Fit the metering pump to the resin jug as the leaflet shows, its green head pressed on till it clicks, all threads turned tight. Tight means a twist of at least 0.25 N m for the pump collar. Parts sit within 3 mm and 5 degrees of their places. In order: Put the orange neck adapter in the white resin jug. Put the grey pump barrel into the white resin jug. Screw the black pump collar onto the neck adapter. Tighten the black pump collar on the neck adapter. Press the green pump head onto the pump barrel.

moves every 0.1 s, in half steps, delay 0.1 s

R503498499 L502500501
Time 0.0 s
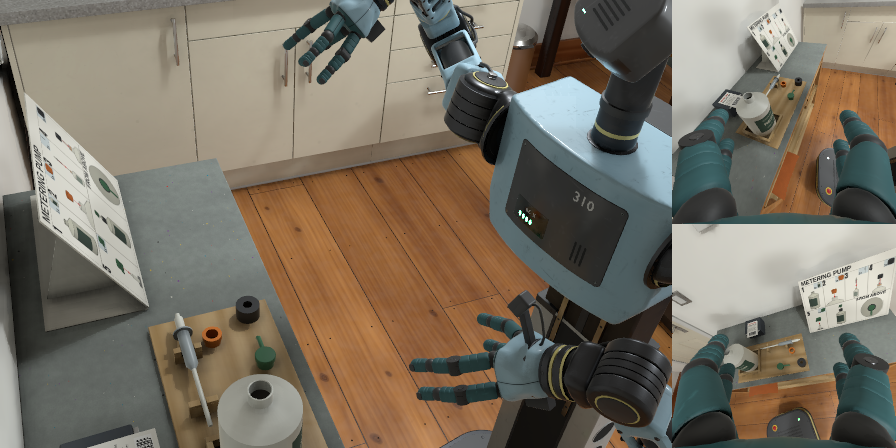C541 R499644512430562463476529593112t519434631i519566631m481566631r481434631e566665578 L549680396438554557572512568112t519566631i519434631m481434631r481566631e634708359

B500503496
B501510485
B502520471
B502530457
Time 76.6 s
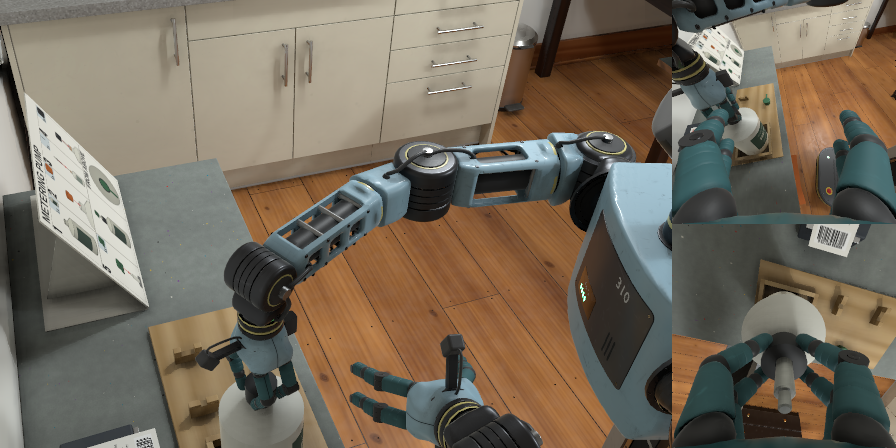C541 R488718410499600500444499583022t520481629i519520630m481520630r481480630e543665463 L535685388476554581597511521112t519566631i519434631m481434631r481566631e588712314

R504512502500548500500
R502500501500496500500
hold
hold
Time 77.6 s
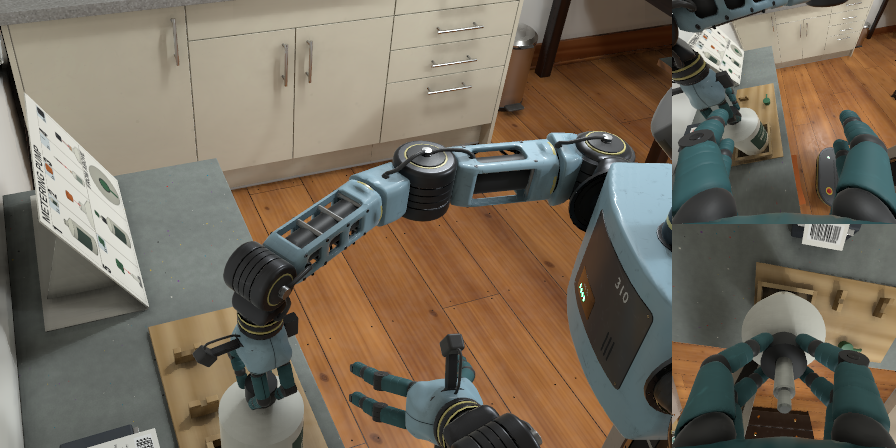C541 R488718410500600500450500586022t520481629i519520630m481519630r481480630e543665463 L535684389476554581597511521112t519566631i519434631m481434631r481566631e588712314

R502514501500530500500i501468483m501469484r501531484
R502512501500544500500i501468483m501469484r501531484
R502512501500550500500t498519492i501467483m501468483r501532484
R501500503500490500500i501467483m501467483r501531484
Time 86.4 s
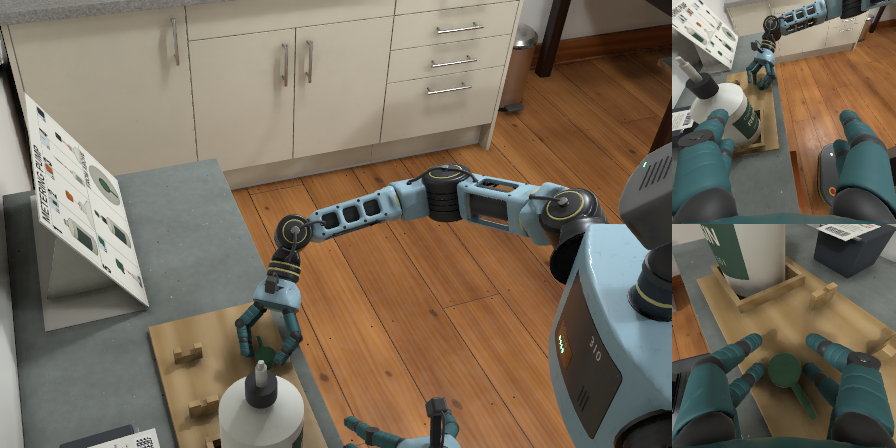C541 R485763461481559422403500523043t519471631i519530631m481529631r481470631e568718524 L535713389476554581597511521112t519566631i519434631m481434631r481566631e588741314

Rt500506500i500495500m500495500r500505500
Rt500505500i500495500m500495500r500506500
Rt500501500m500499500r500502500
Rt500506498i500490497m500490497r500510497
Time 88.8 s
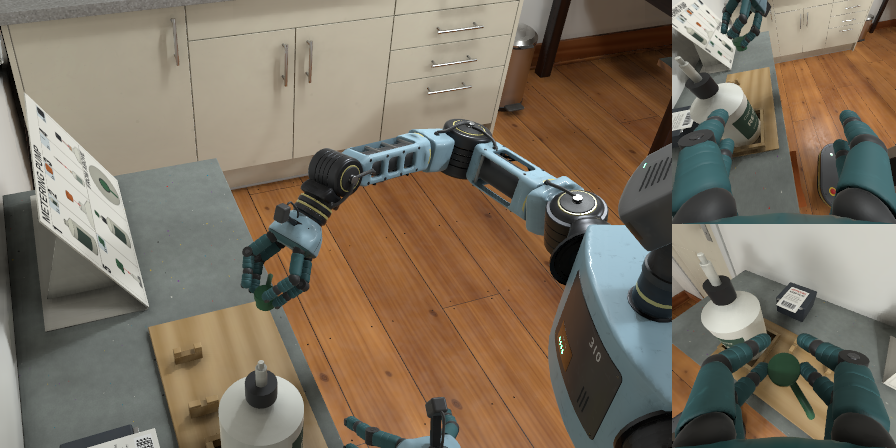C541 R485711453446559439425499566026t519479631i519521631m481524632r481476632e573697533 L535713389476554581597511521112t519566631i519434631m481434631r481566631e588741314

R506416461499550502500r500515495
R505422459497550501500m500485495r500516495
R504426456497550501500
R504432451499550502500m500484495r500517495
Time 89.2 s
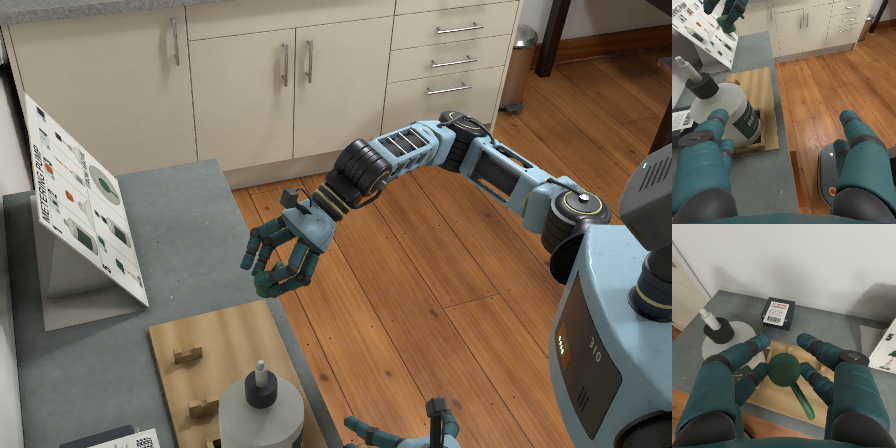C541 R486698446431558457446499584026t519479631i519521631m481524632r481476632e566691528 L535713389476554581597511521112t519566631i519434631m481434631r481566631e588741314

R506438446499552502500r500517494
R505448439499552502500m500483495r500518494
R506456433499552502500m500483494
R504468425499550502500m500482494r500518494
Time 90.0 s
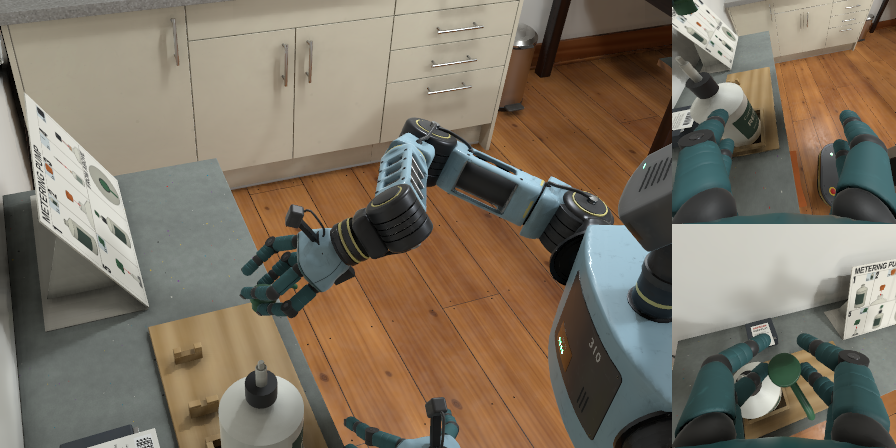C541 R486686423418558502502499600026t519479631i519521631m481524632r481476631e547676494 L535713389476554581597511521112t519566631i519434631m481434631r481566631e588741314

R505526415501538503500r500521493
R504534432501528503500m500479493r500521492
R505536454r500522492
R504528476500508500500m500478492
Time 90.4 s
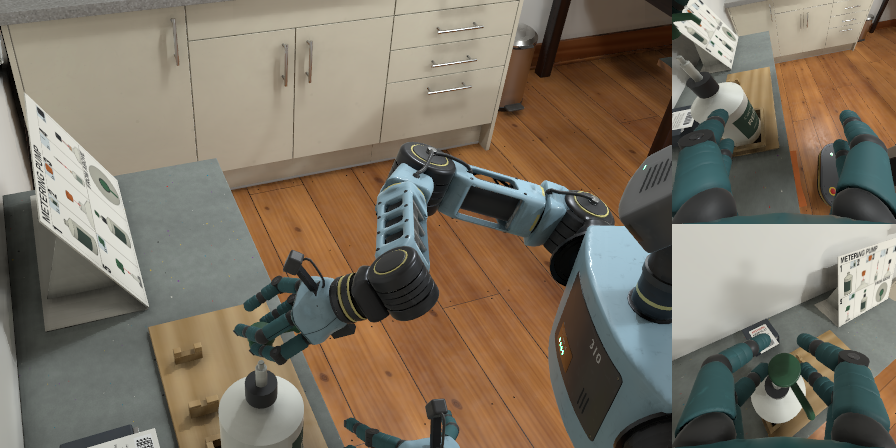C541 R486692410420556518521498598026t519479631i519521631m481524632r481476631e545675475 L535713388476554581597511521112t519566631i519434631m481434631r481566631e588741314

hold
R503506499m500477492r500523492
hold
Rm500476491r500524491
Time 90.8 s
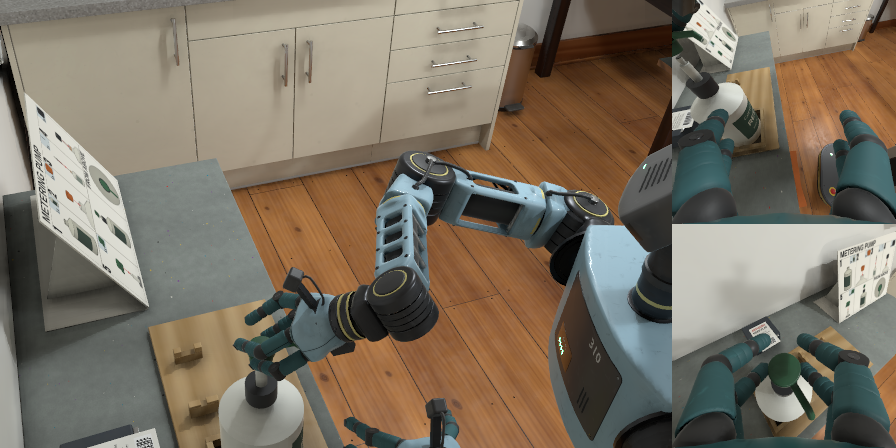C541 R486693410420557519522498597026t519479631i519521631m481524632r481476631e544676473 L535713389476554581597511521112t519566631i519434631m481434631r481566631e588741314

hold
Rm500475491r500525491
hold
Rm500474490r500525490
Rr500526490
Rm500473490
Rr500527490
Rm500472489r500527489
Rr500528489
R502500505
Rm500471489
Rm500471488r500529488
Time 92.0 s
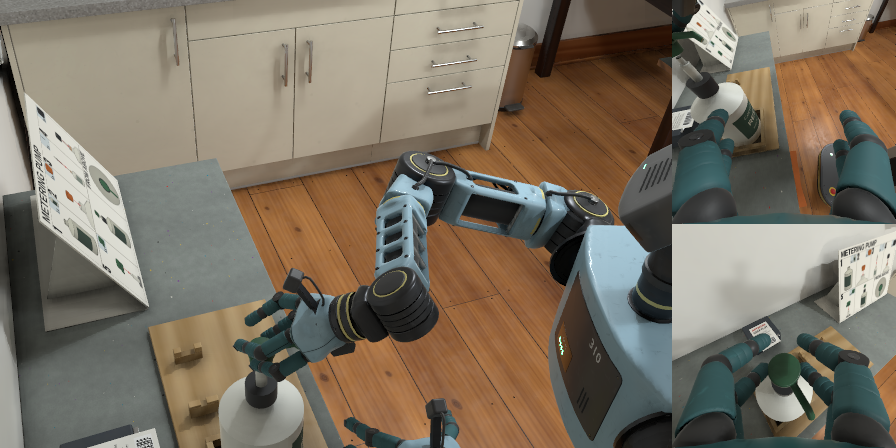C541 R486693410420557519522498598026t519479631i519521631m481524632r481476631e544676473 L535713388476554581597511521112t519566631i519434631m481434631r481566631e588741314

Rm500470488
Rr500530488
hold
Rm500469487r500530487
Rr500531487
R499502506498498499500
R499504508499498497500m500468487r500532487
R499508506m500468486r500532486
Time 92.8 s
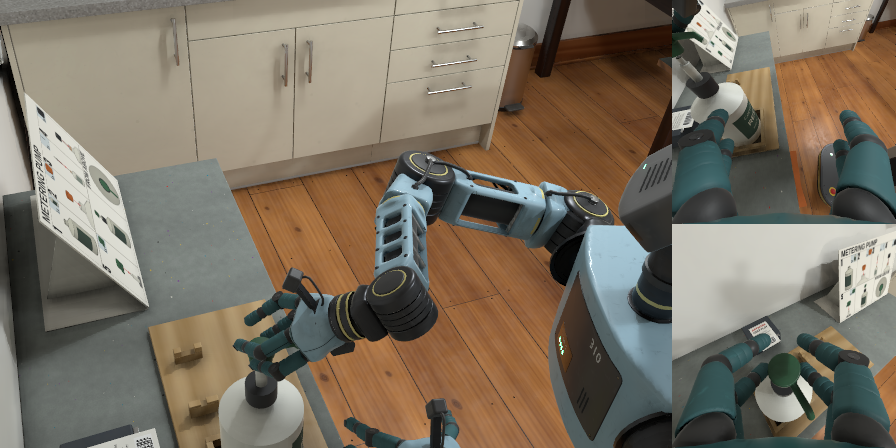C541 R486694410420557518521499598026t519479631i519521631m481523632r481476631e544676474 L535713388476554581597511521112t519566631i519434631m481434631r481566631e588741314

R500508504
R501508503m500467486r500533486
R504508502m500467485r500533485
R504510502r500534485
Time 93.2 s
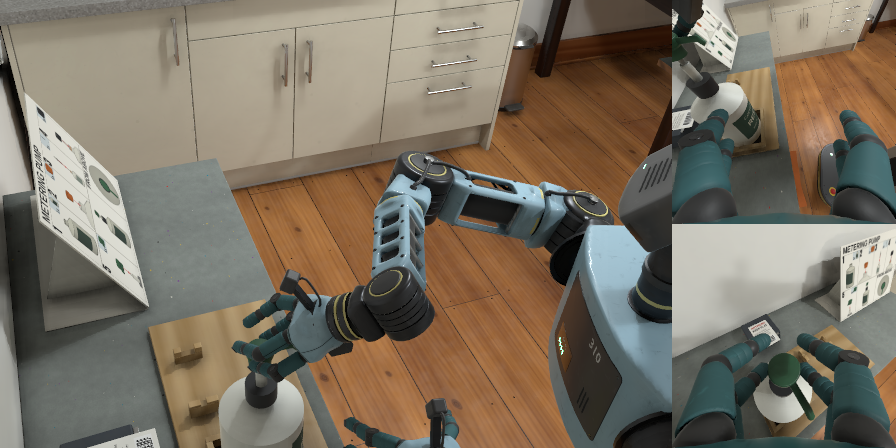C541 R486695410420558518521498598026t519479631i519521631m481523632r481476632e544677474 L535713388476554581597511521112t519566631i519434631m481434631r481566631e588741314

R504512502m500466485
R501498503
R501498503m500466484r500535484
Rm500465484
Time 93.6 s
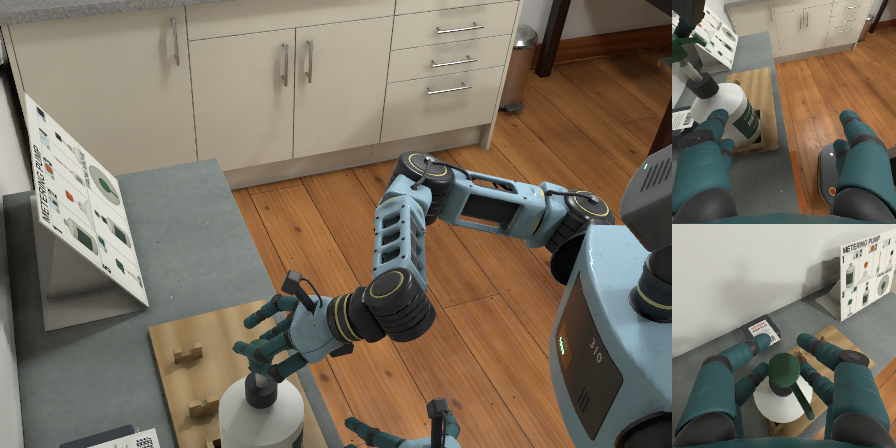C541 R486695410420558518521498598026t519479631i519521631m481523632r481476632e544677475 L535713388476554581597511521112t519566631i519434631m481434631r481566631e588741314

Rr500536484
Rr500536483
Rm500465483
Rm500464483r500537483
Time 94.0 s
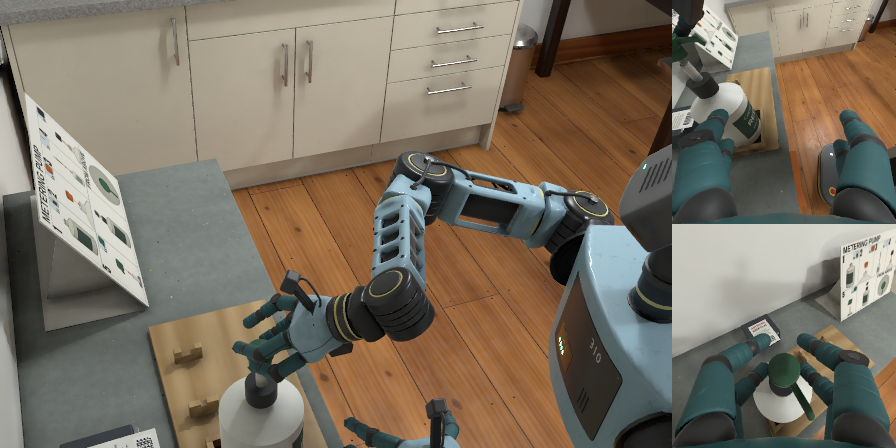C541 R486695410420558518521498598026t519479631i519521631m481523632r481476632e544677475 L535713388476554581597511521112t519566631i519434631m481434631r481566631e588741314

Rr500537482
R504498502498498499500
R504496502496496498500m500463482r500538482
R504498502r500538481
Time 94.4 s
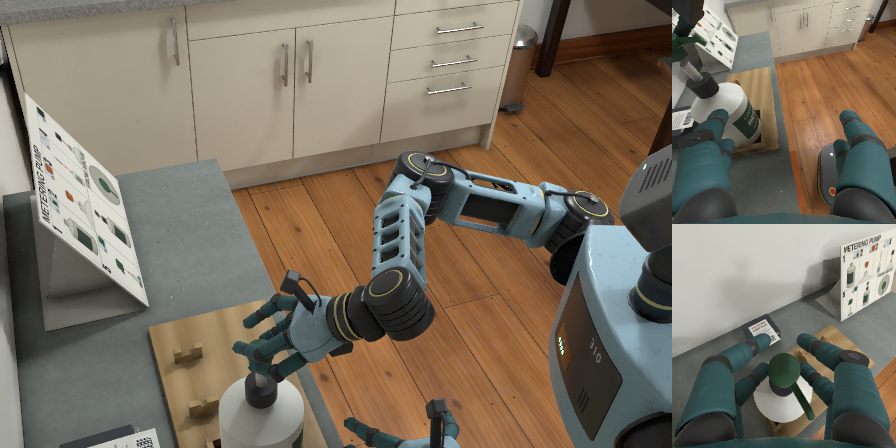C541 R486695410421558517520499598026t519479631i519521631m481523632r481477632e544677475 L535713388476554581597511521112t519566631i519434631m481434631r481566631e588741314

R504500502
R504504502m500462481
R503506503r500539481
R503510503
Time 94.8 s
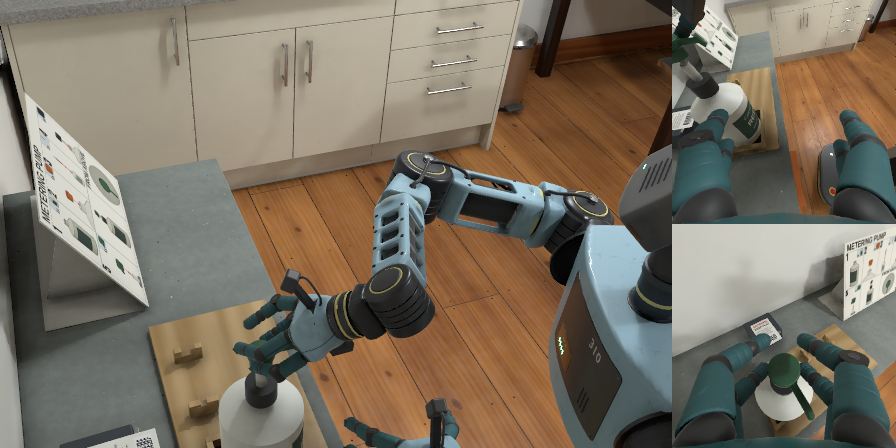C541 R486696410421559516519500598026t519479631i519521631m481523632r481477632e544677476 L535713388476554581597511521112t519566631i519434631m481434631r481566631e588741314

R503510503r500539480
Rm500462480
hold
R501500503m500461480
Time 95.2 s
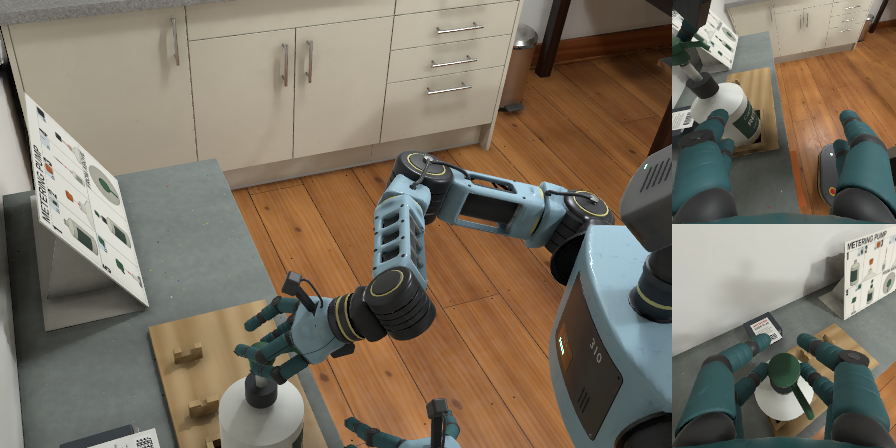C541 R486697410420559516519500598026t519479631i519521631m481523631r481477632e544678476 L535713388476554581597511521112t519566631i519434631m481434631r481566631e588741314

hold
hold
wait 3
R501504503
R501510503
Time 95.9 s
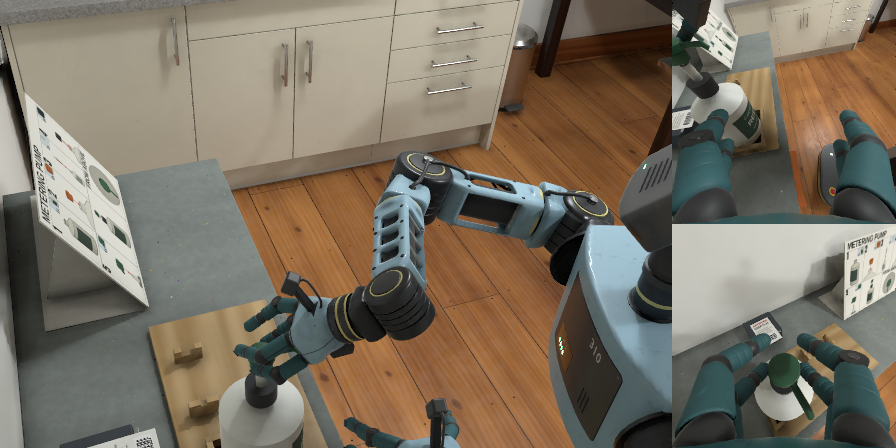C541 R486697410421559516519500598026t519479631i519521631m481523632r481477632e544678476 L535713389476554581597511521112t519566631i519434631m481434631r481566631e588741314

R501516503
R501520503
R500522504
R498522504
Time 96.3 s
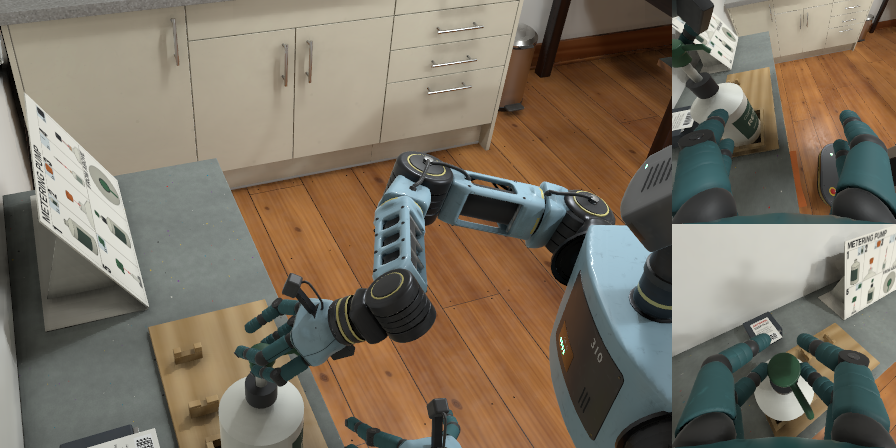C541 R487698410420558516520500598026t519479631i519521631m481523632r481476632e544679476 L535713389476554581597512521112t519566631i519434631m481434631r481566631e588741314

R498520504
R501518503
R501518503
R501516503
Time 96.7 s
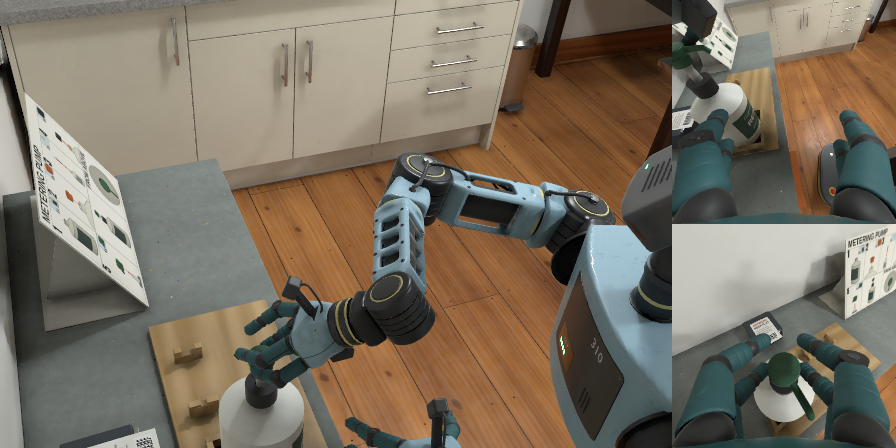C541 R486699410420558516520500598026t519479631i519521631m481523631r481476632e544679476 L535713388476554581597512521112t519566631i519434631m481434631r481566631e588741314

R501508503
R501500503
R501496503
R501494503
hold
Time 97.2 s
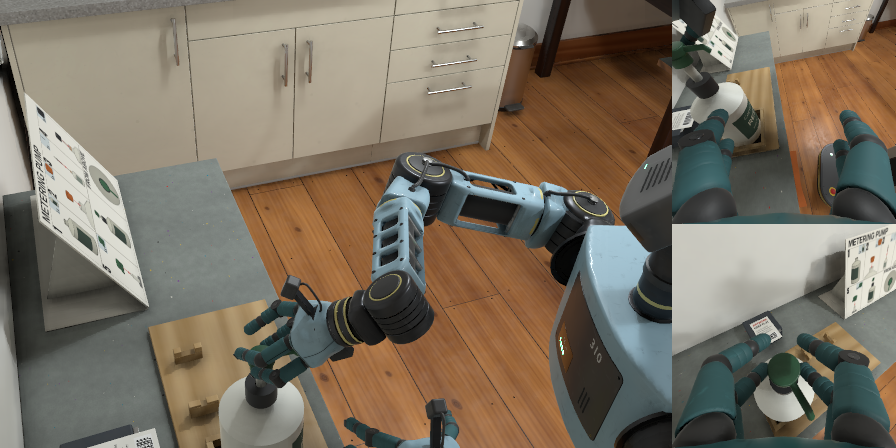C541 R486698410421559516519500598026t519479631i519521631m481523631r481477632e544678476 L535713389476554581597511521112t519566631i519434631m481434631r481566631e588741314

hold
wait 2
Rt500488500i500512500m500472486r500528486
Rt500484500i500516500m500477488r500523488
Rm500480489r500521489
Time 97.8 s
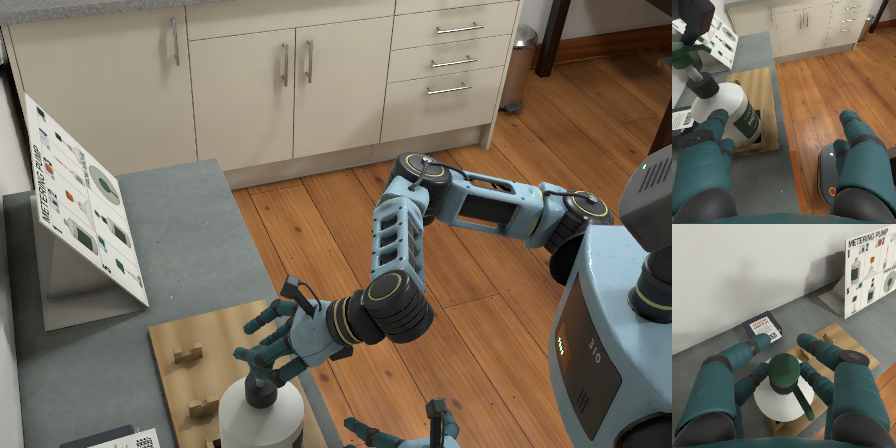C541 R486698410421559516519500598036t519473631i519526631m481523631r481476631e544678476 L535713388476554581597511521112t519566631i519434631m481434631r481566631e588741314

Rm500482491r500519491
Rm500484493r500517493
Rm500486494r500514494
Rm500489495r500512495
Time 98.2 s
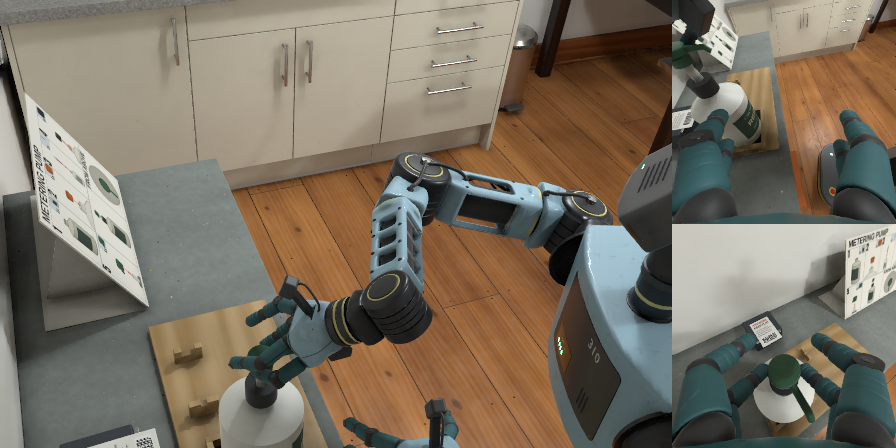C541 R486698410421559516519500598057t519463631i519537631m481524629r481476630e544678476 L534713388476554581597511521112t519566631i519434631m481434631r481566631e588741314

Rm500491496r500510496
Rm500493498r500508497
Rm500495499r500505498
Rm500498500r500503499
Rm500500501r500501499
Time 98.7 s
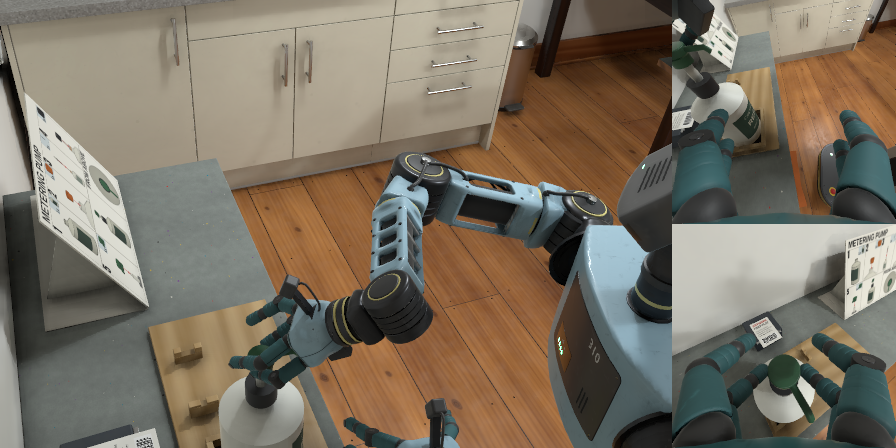C541 R486698410421559516519500598058t519463631i519537631m481525629r481475629e544678476 L535713388476554581597511521112t519566631i519434631m481434631r481566631e588741314

Rm500502501r500499500
Rm500504501r500497501
Rm500506501r500495501
Rm500509501r500492502
Rm500508501r500491501
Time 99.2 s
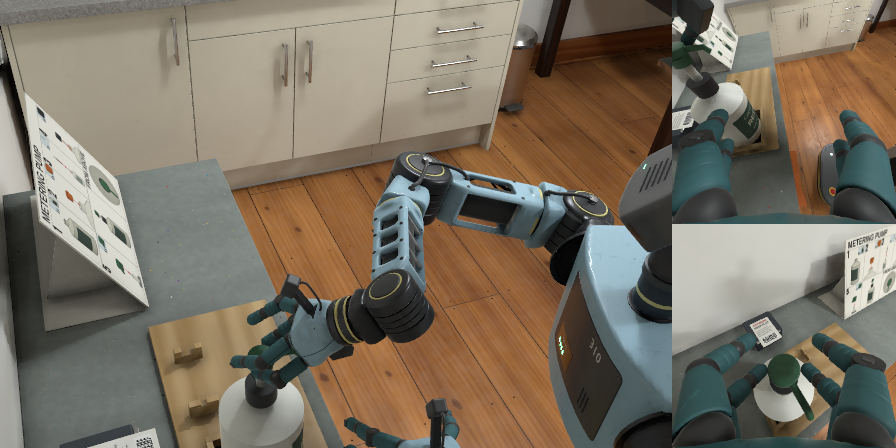C541 R486698410421559516519500598058t519463631i519537631m481529630r481472630e544678476 L535713389476554581597511521112t519566631i519434631m481434631r481566631e588741314

Rm500506501r500493501
Rm500504500
hold
hold
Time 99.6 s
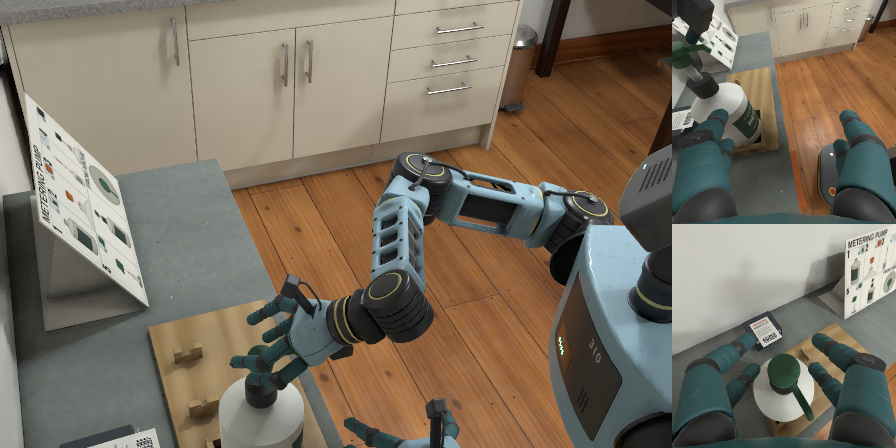C541 R486698410421559516519500598058t519463631i519537631m481537631r481464631e544678476 L535713388476554581597511521112t519566631i519434631m481434631r481566631e588741314

R512482503r500499500
R526464505
R551446514e514452513
R572438521e525426526
R587444532e534416537
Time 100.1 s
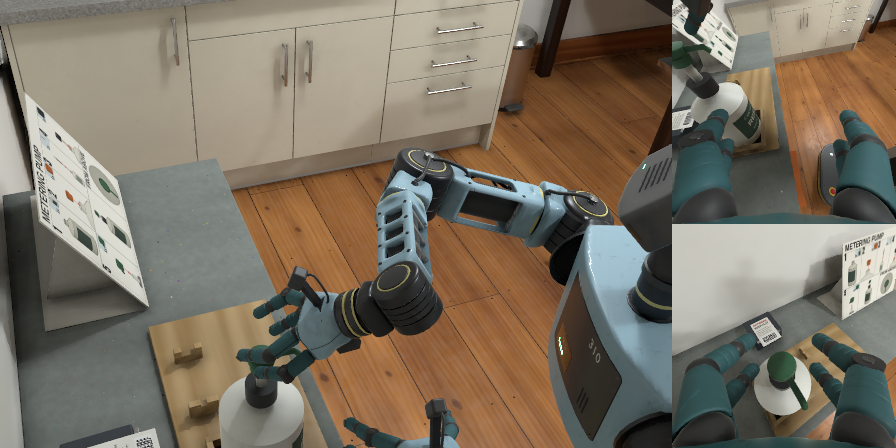C541 R491692411420559516519500598058t519463631i519537631m481537631r481463631e546672478 L535713388476554581597511521112t519566631i519434631m481434631r481566631e588741314

R591456538e539420541
R582472536e538434538
R571482533e536444533
R554490526e529458524
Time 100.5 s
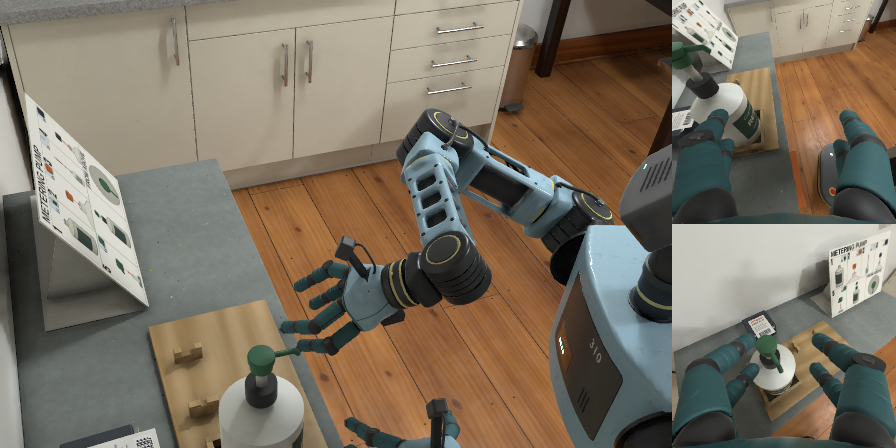C541 R505685417420558515519500598058t519463631i519537631m481537631r481463631e552660485 L535713389476554581597511521112t519566631i519434631m481434631r481566631e588741314

R539494520e523470517
R525498513
R512498507
hold
